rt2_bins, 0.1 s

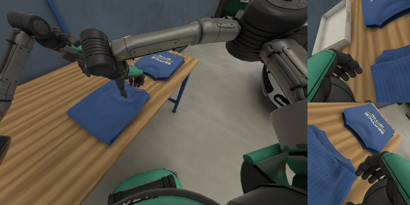R 463 -15 155, 1 0 -100, 86 -51 1, 52, tips 15 15 124, 21 81 125, 4 82 125, -12 81 122, -28 83 109. L 624 132 157, 0 0 -100, -85 52 0, 53, tips 15 -13 124, 21 -80 125, 4 -81 125, -12 -81 122, -27 -82 109. Base. Head -15 42. Camera 153 -22 449, 59 -19 -78, -26 -97 4

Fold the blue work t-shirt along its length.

0 122 134 125 126 128 129 148 129 138 127 128 123 128 128 127 128 128 128 128 128 128 128 122 135 125 126 127 128 126 128 133 128 128 128 128 128 130 128 128 128 128 128 128 128 128 128 128 128 128
